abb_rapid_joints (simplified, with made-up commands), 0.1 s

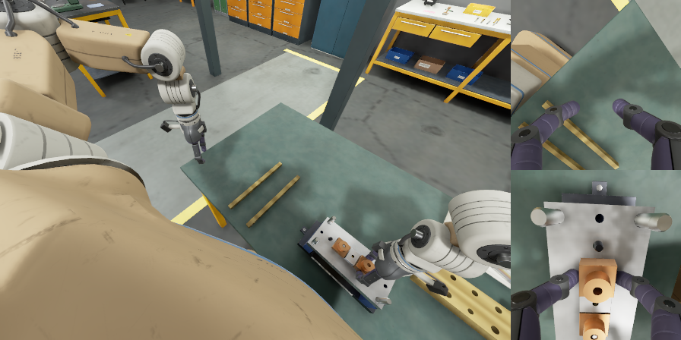R joints 95 18 -117 118 -65 -7 17, 290 -167 103, -1 0 -100, -99 17 1, 37, tips 0 -25 146, 0 28 147. L joints 115 70 -123 123 -77 1 1, 287 417 171, 0 0 -100, 76 65 -1, 36, tips 0 27 146, 0 -26 147. Torso joints 613. Base. Head 35 55. Camera 75 44 632, 47 33 -82, 58 -82 0
T_ROB_R: MoveAbsJ [94.7,18.3,-117.2,118.2,-64.8,-7.5,16.9], v10, fine, tool0;
T_ROB_R: g_MoveTo 36.6;
T_ROB_R: Set_thumb [0.0,-25.3,145.7];
T_ROB_R: Set_index [0.0,27.9,146.6];
T_ROB_L: MoveAbsJ [114.7,70.2,-123.3,123.0,-77.0,1.4,1.2], v10, fine, tool0;
T_ROB_L: g_MoveTo 35.9;
T_ROB_L: Set_thumb [0.0,26.7,146.4];
T_ROB_L: Set_index [0.0,-25.8,146.9];
Set_torso [613.1];
Set_base [0.0,0.0,0.0];
Set_head [35.3,54.9];

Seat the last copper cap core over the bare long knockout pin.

T_ROB_R: MoveAbsJ [95.7,18.6,-116.6,119.1,-65.4,-6.6,17.6], v40, fine, tool0;
T_ROB_R: g_MoveTo 38.1;
T_ROB_R: Set_thumb [0.0,-26.1,145.6];
T_ROB_R: Set_index [0.0,28.7,146.5];
T_ROB_L: g_MoveTo 36.6;
T_ROB_L: Set_thumb [0.0,26.2,146.1];
T_ROB_L: Set_index [0.0,-25.9,146.5];
